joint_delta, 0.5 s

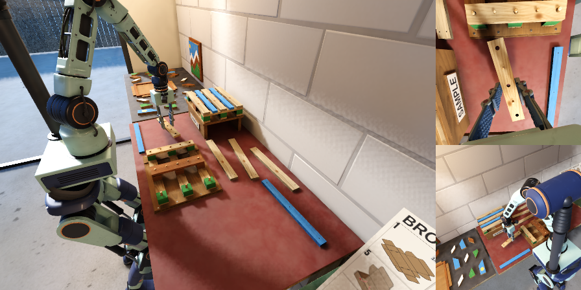R joints -40 23 -6 125 5 32 108, 347 222 86, 0 1 -100, -98 -21 0, 35. Torso joints 352. Base. Camera 222 -754 630, 31 75 -59, 92 -39 -1

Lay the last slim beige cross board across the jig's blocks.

R661403514595471506154465
